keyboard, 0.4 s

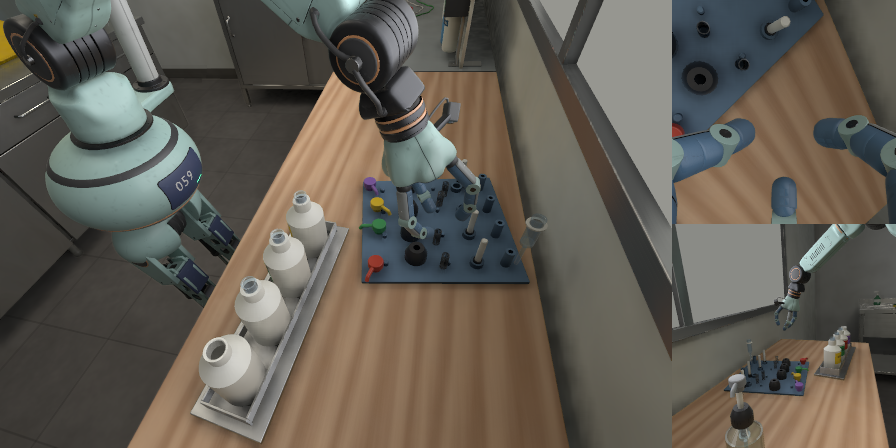R 117 359 335, 36 92 -13, 23 -22 -95, 44, tips 0 -30 147, 26 15 147, -26 15 146. Base. Camera 556, -7 73 68, 100 10 0

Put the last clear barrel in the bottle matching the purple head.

> d91 f13 w24 e2 l6
